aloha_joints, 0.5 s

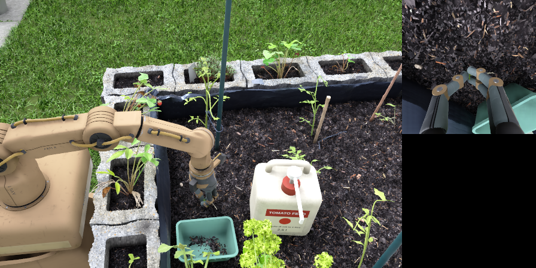R joints 1 72 43 -21 73 23, 502 -7 418, 5 -1 -100, 72 -69 4, 0, tips 0 -7 122, 10 4 123, -10 3 123. Torso joints 26. Camera 439 -549 1225, 7 70 -71, 99 -11 0
[0.014, 1.264, 0.744, -0.359, 1.277, 0.398, 0.00, 0.000, -0.007, 0.122, 0.010, 0.004, 0.123, -0.010, 0.003, 0.123, 0.026]

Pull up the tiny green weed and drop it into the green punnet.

[0.014, 1.174, 0.743, -0.399, 1.391, 0.357, 0.00, 0.000, -0.002, 0.119, 0.010, 0.000, 0.121, -0.010, -0.001, 0.121, 0.026]
